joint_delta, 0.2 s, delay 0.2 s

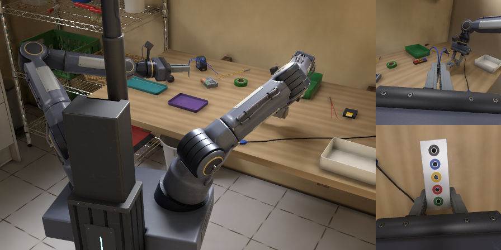R joints 39 48 36 57 -31 78 -84, 576 -409 856, 6 24 -97, 97 -26 0, 40. L joints 36 49 70 115 -27 -8 -38, 510 -49 1032, 50 -86 -11, -86 -50 0, 5. Torso joints 419. Base. Camera -1024 -431 1706, 84 21 -50, 23 -97 -1

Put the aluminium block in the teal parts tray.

R458395510619537485620461 L441504461468512487500495 B500500500
